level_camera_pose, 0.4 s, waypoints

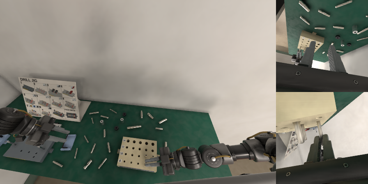R 50 638 104, -93 36 -4, 4 1 -100, 7. L -352 516 193, 57 82 4, -8 0 100, 30. Base. Camera 725, 0 73 68, 100 0 0
R512659276407536496504501400007 L412629298557582504492500600030 B500500500

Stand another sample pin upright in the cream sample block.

R512662276407536496504500400000 L412629298557582504491501600030
